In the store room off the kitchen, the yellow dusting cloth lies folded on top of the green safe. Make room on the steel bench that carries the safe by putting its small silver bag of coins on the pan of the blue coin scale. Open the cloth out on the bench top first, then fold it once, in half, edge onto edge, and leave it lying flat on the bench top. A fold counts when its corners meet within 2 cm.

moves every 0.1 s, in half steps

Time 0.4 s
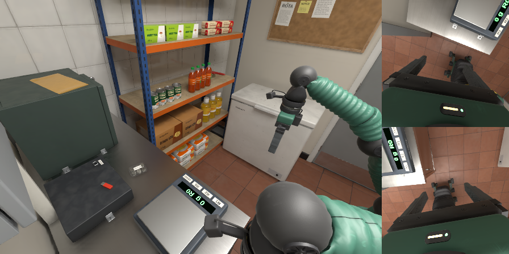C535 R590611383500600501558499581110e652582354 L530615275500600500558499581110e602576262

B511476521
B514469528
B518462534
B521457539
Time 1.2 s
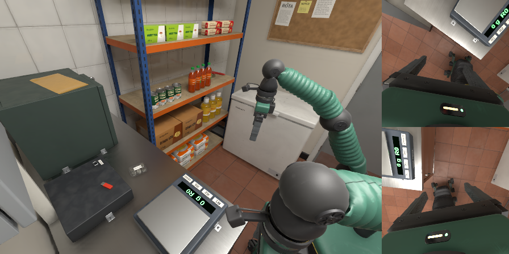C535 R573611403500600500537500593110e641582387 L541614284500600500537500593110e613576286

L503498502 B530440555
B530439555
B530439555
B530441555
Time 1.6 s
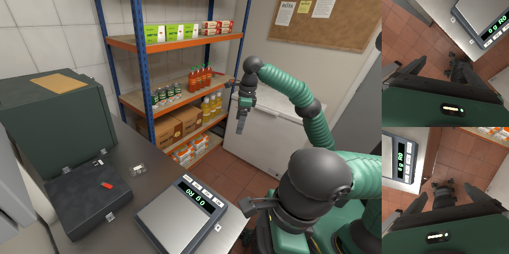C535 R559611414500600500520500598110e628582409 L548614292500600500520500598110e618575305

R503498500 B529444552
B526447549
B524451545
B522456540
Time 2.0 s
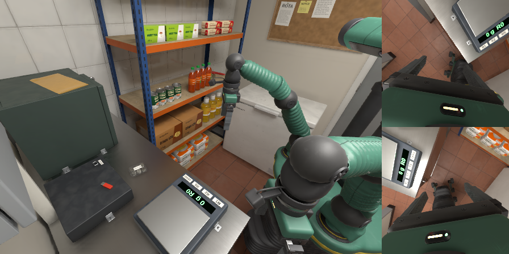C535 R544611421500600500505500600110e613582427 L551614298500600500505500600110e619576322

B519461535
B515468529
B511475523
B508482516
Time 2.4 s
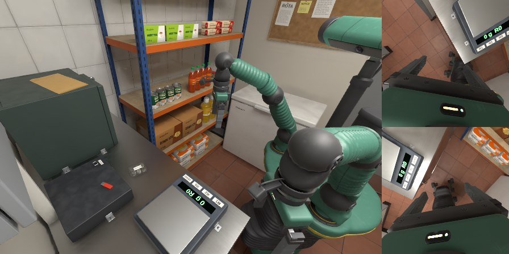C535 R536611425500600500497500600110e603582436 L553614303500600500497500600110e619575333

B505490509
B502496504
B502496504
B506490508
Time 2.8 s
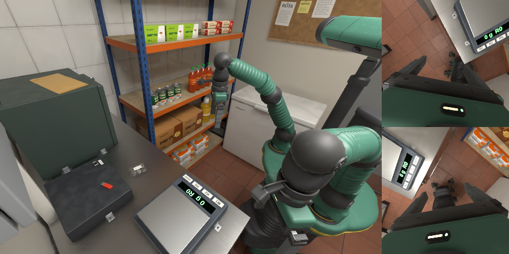C535 R534611423500600500495500600110e600582438 L554615302500600500495500600110e618576335

B511483514
B514477519
B518472524
B522467529
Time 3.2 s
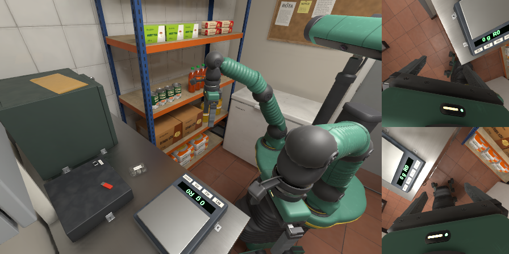C535 R525611426500600500488500599110e591582444 L553615306500600500488500599110e615575343

B525463533
B527459536
B530455540
B533451543
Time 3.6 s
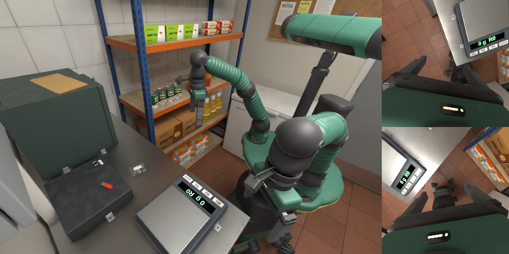C535 R511611428500600500478500598110e573582454 L551615311500600500478500598110e609575355

B536448546
B537446548
B538444550
B539443551
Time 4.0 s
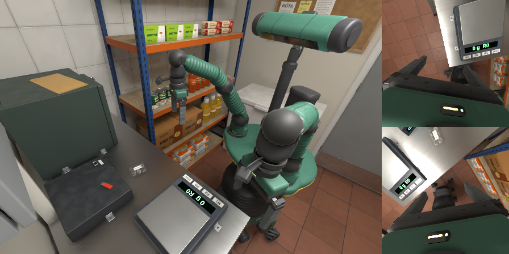C535 R487611428500600500462500593110e548582463 L546615320500600500462500593110e598575370

B540442551
B540442551
B539443551
B538444550
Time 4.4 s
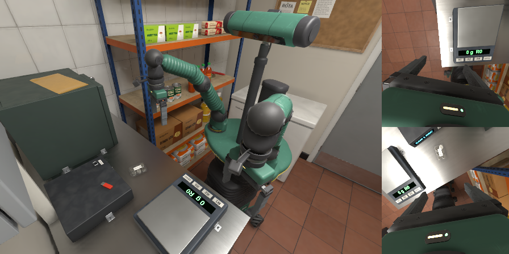C535 R465611424500600500448500585110e520582468 L541615327500600500448500585110e583576385

B537446548
B536448546
B533451543
B531454540
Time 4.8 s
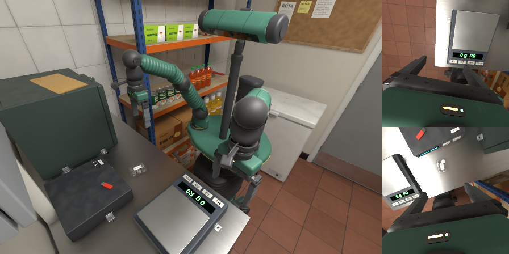C535 R446611418500600500437500577110e494582469 L534615332500600500437500577110e569575396

B528458537
B525462534
B522467529
B519472524
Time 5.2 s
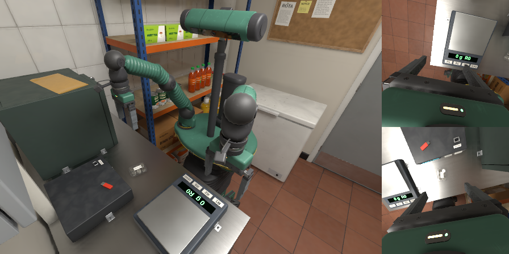C535 R433611412500600500429500571110e475582467 L530614335500600500429500571110e557575403

B515477520
B511483515
B507489510
B503495505
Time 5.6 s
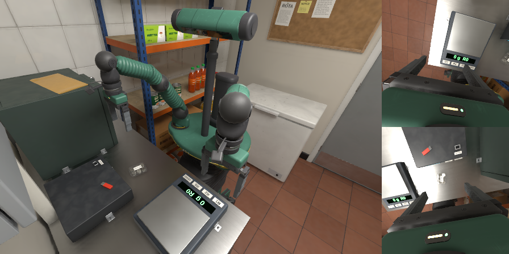C535 R428611409500600500426500568110e466582466 L528614337500600500426500568110e551575405

hold
hold
hold
hold
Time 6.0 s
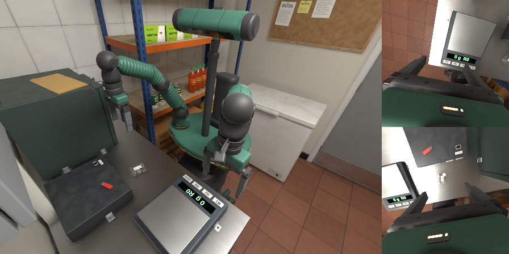C535 R430611409500600500426500567110e466582466 L529615336500600500426500568110e551575405

hold
hold
hold
hold
R494488513499502502487 L489504512
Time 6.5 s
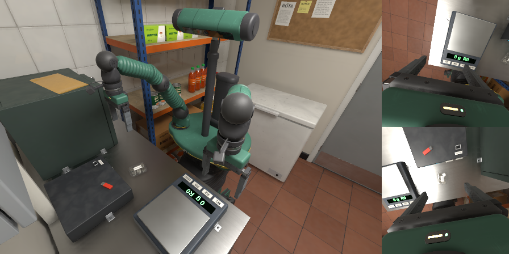C535 R429611409500600500426500568110e466582466 L529615336500600500426500568110e551576405

R486482520499504502473 L475512522500502500496
R490486517 L456522538500504500500
R496494509 L445528547
L461518534500502500500
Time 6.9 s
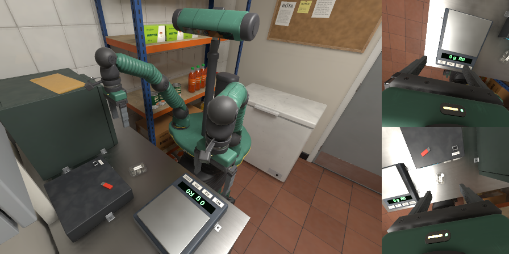C535 R427609411499600500427500569083e465582466 L520620343500600500427500569106e551573411

L487504515
hold
R503498502499500502500
hold
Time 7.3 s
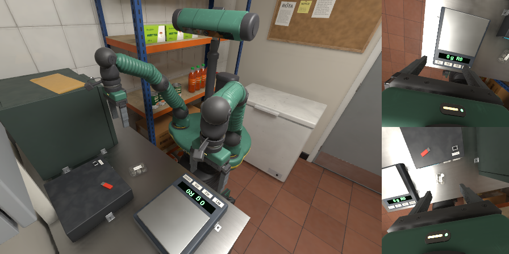C535 R427609411499600500427499569083e465582466 L519621344500600500428500569106e551573412

hold
hold
hold
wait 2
R501496506 L502494504
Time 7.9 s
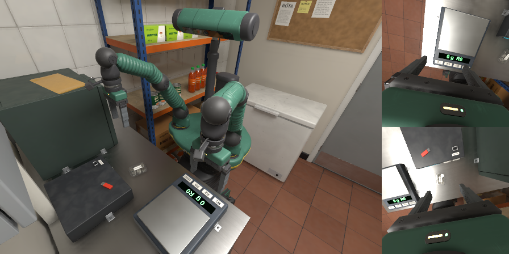C535 R427609411499600499427499569083e466582467 L519621344500600501428500569106e551573412

hold
R501496506
hold
hold
R490500515498504499460 L489504512500500500479
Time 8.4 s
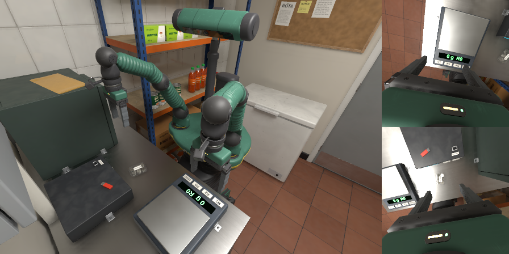C535 R427608411499600499427499569083e466581467 L519620344500600501428500569106e551573412

R478502528497508500460 L477512523500502500500
R457502548495516504461 L456522538498504499500
R442504564495522507500 L441530549497504500500
R435504571494524508500 L432536558499504502500
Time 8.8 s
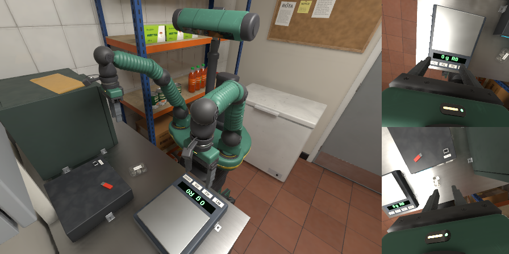C535 R419610420497600497435500576036e467577475 L510626351500600500429500571085e550571417

R435504567494524508500 L428538560500506500500
R450502553495518507500 L427540558500506500500
R469502534498512503500 L428542557
R486500517499506502500 L429542555500504503500
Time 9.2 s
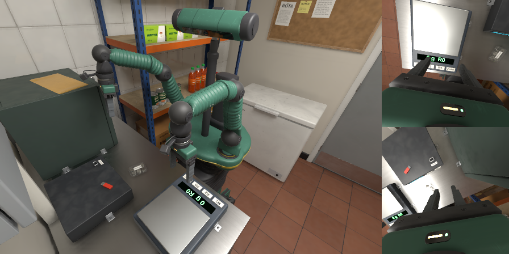C535 R409611431492600494446501584036e468574482 L496634362501600500432501573085e548571420

L429542555500506503500
L431542556500506500500
L430540558500506500500
L430540558
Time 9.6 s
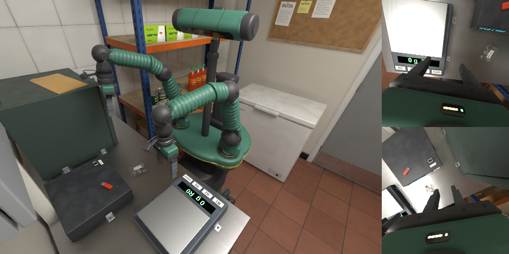C535 R407611432492599494447501585036e468574482 L479645375501600500435501576085e543572420

L430540558500504503500
L430542558500506503500
L431542556499506502500
L429540555499506502500
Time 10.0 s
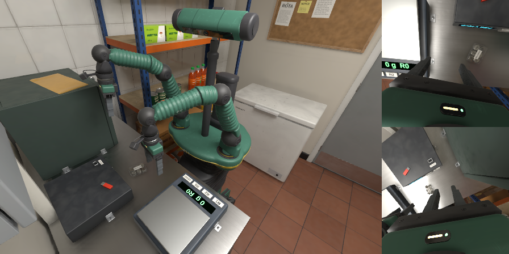C535 R407611432492599494447500585036e468574482 L463654387501600500437501578085e534576419

L429540555500506503500
L431542556502504501500
L431542556500504500500
L433540553499506502500
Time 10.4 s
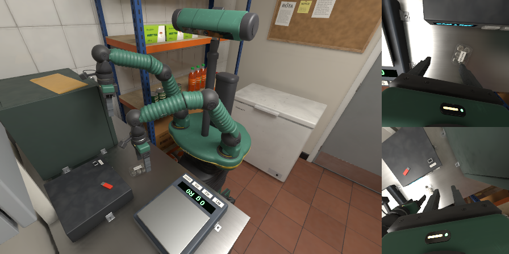C535 R407611432492599494447500585036e468574482 L448664399501600500440501580085e522582418

L438536549
R503496502 L455526536500502503500
L473516525500502503500
L489506512
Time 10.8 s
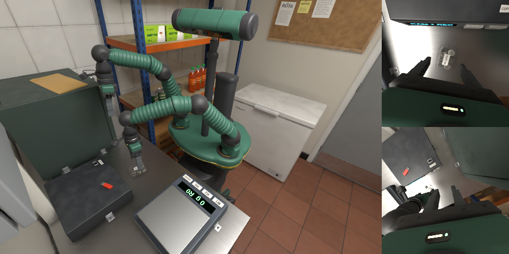C535 R407611432492599494447501585036e468574482 L437671408501600500442501582085e513588420

hold
L503496500
hold
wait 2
R506496499 L504496498
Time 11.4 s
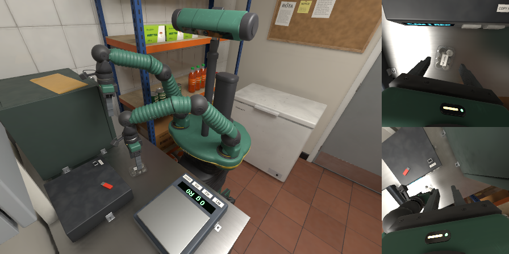C535 R407611432492599494447501585036e468574482 L436671408500600500443500582085e513589420

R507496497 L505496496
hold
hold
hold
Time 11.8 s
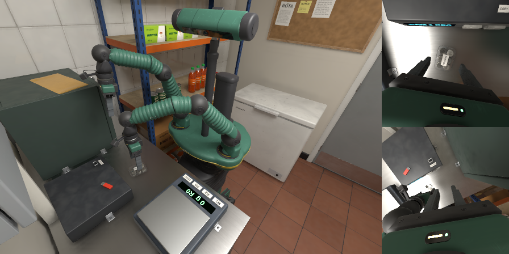C535 R408611432492599494447501585036e468574482 L436671408500600500443500582085e513588420

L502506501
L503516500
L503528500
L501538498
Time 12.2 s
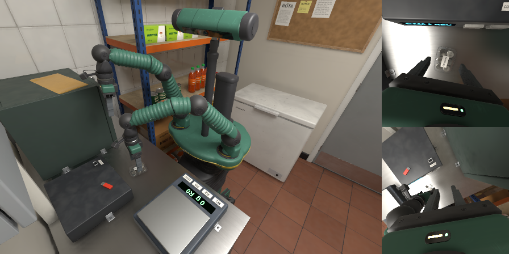C535 R408611432492599494447501585036e468574482 L436674408500600500443500582085e512589419

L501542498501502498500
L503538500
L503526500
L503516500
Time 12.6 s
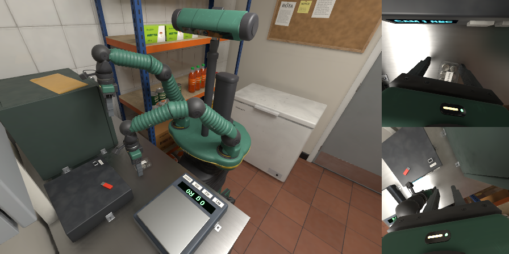C535 R407611432492599494447501585036e468574482 L436683408501600500443500582085e510591418

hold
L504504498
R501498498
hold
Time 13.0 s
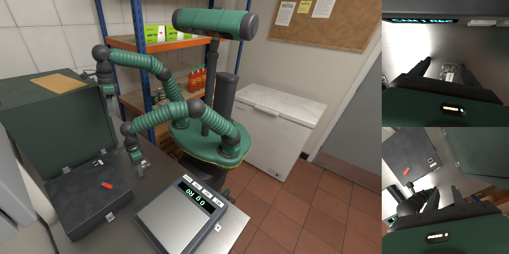C535 R408611432492599494447501585036e468574482 L436684408500600501443500582085e510592418

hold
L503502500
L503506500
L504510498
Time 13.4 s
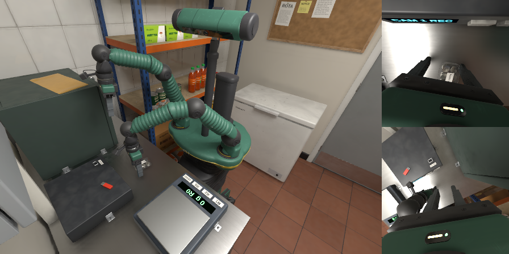C535 R408611432492599494447501585036e468574482 L436684408500600501443499582085e510592418

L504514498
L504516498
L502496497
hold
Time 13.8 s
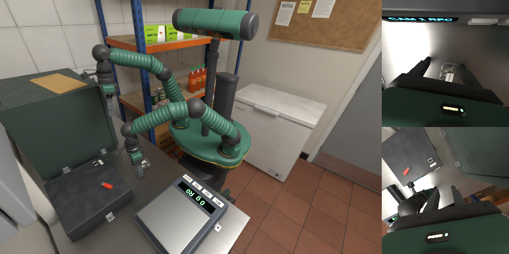C535 R408611432492599494447501585036e468574482 L436685408500600501443499582085e510592418

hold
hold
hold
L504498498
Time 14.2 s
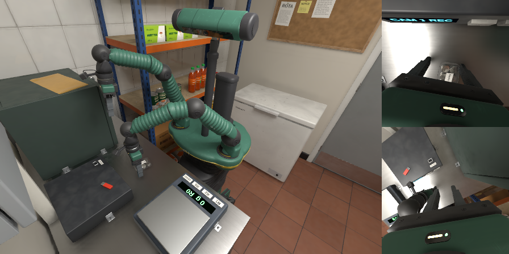C535 R408611432492599494447501585036e468574482 L436684408500600501443500582085e510592418

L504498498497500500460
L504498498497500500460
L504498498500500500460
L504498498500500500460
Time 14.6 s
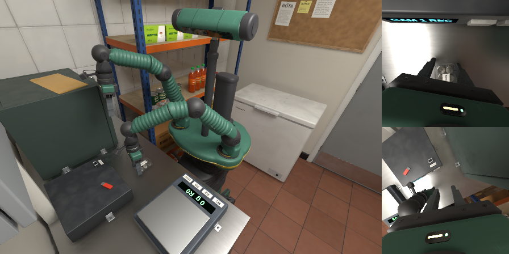C535 R407611432492599494447501585036e468574482 L436684408500600500443500582051e510592418

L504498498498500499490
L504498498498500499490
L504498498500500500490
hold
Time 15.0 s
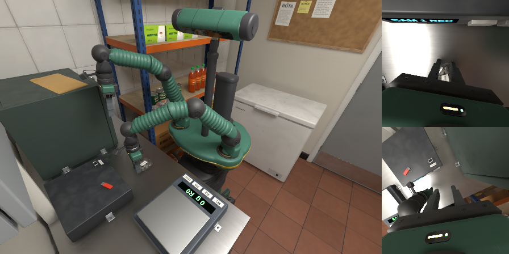C535 R407611432492599494447501585036e468574482 L436684408500600501443500582021e510592418

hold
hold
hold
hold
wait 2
